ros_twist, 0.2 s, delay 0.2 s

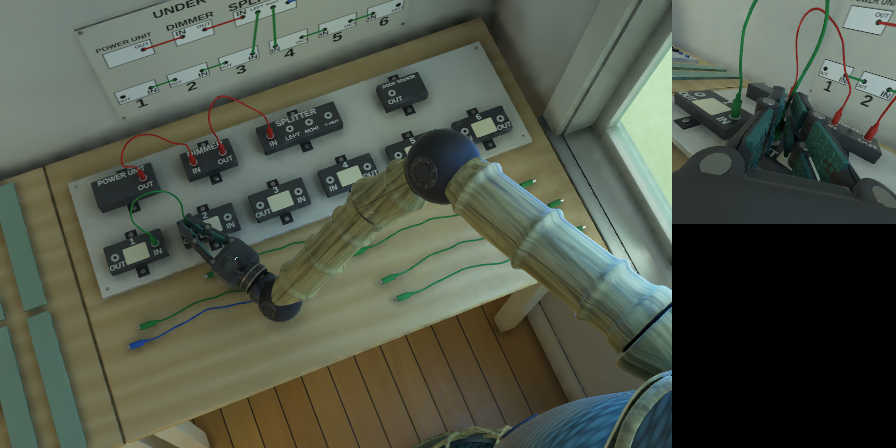R 843 236 76, 94 34 3, 34 -94 0, 11. Camera 224 287 1571, 30 -19 -94, -53 -85 0

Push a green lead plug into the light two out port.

twist: {linear: {x: 0.000, y: 0.001, z: 0.004}, angular: {x: 0.00, y: 0.00, z: 0.00}}
gripper: {position: 0.000}
